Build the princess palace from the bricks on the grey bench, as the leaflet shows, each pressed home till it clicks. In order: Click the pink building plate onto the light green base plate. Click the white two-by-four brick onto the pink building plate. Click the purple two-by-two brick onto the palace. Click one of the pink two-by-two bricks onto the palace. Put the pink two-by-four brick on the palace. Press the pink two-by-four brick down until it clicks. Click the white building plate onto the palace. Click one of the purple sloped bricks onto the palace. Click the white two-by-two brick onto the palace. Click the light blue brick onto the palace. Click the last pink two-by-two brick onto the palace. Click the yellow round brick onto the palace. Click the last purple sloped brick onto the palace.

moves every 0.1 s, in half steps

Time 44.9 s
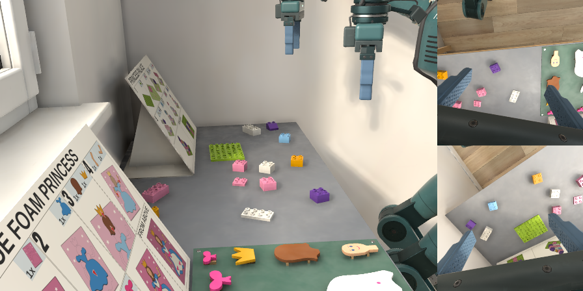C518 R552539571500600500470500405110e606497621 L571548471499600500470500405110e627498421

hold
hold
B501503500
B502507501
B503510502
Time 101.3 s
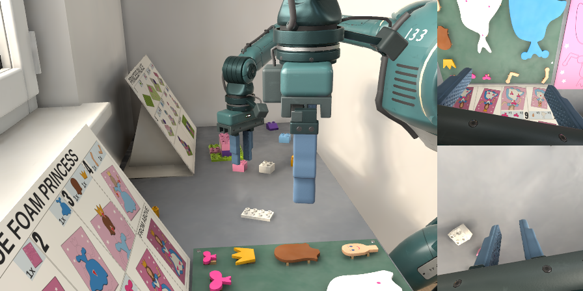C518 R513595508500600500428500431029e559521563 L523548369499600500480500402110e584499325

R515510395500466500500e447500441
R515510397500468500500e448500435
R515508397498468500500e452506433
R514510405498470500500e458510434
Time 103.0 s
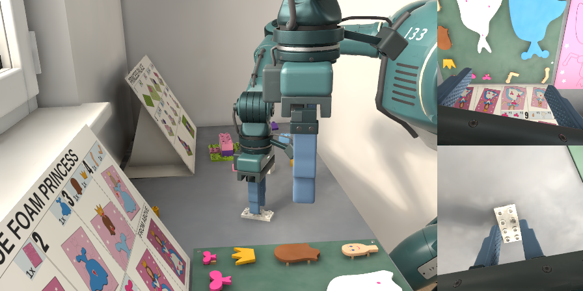C518 R518608471500600500462500408029e541528537 L523548369499600500480500402110e584498325

R499524504
hold
R500502500
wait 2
R500502500500500500471
hold
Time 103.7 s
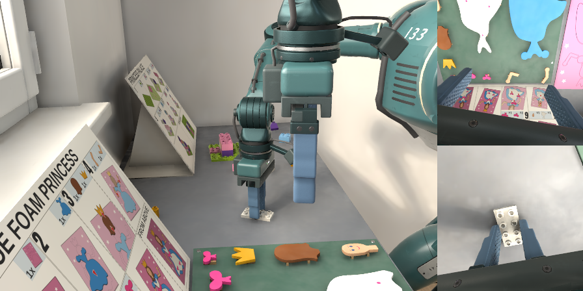C518 R518610471500600500462500408029e541529537 L523548369499600500480500402110e584498325

hold
hold
R500486500
R500458502
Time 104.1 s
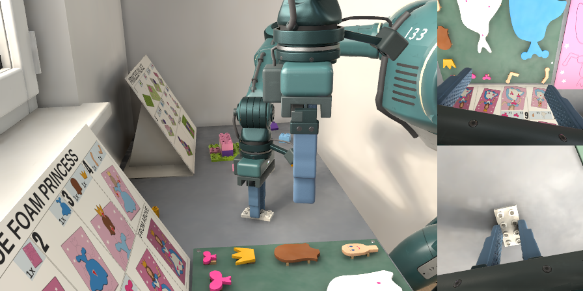C518 R518609471500600500462500408025e541529537 L523548369499600500480500402110e584498325

R496440522500508500500
R493444556500520500500e526458549
R488460583500528500500
R486478599500532498500
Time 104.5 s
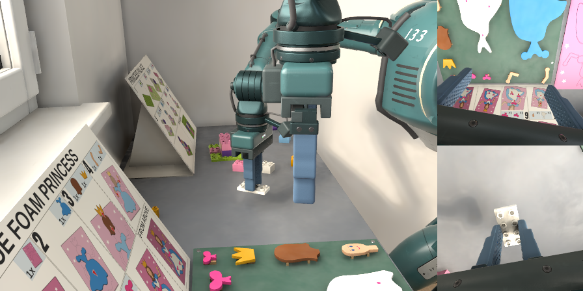C518 R516597482499600500450500413025e546521547 L523548369499600500480500402110e584499325

R485490605500532498500
R485494605500532500500
R487496603502532500500
R487496605502532500500e549494549
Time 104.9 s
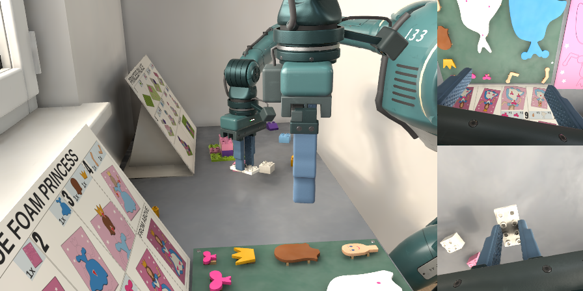C518 R513595505500600500430500428025e558522562 L523548369499600500480500402110e584499325

R485494605500532500500e549494545
R485494605500530500500e548502540
R485494605502530500500e545500534
R485494605502532500500
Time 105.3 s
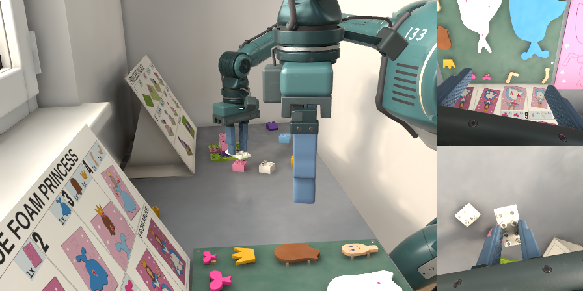C518 R510594528500600500415500447025e569521571 L523548369499600500480500402110e584499325

R485494605500532500500
R485494603500532500500
R485494603502532500500
R485494605502530500500e520500511
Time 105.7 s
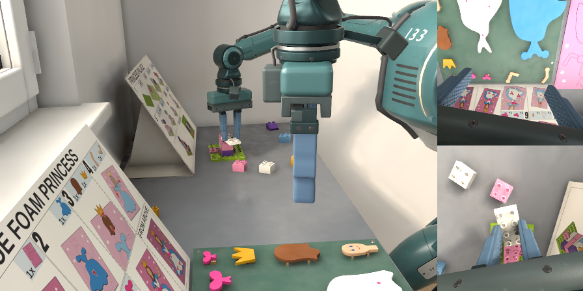C518 R507593551500600500405500469025e576523576 L523548369499600500480500402110e584499325

R485496601502530500500e511498506
R487498591502528500500
R490504573502522500500
R492512551500514500500
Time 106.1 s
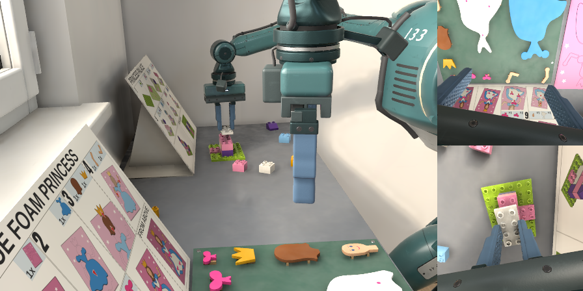C518 R504592571500600500401500489025e577523577 L523548369499600500480500402110e584499325

R495518530500508500500
R498514512
R500508502
hold
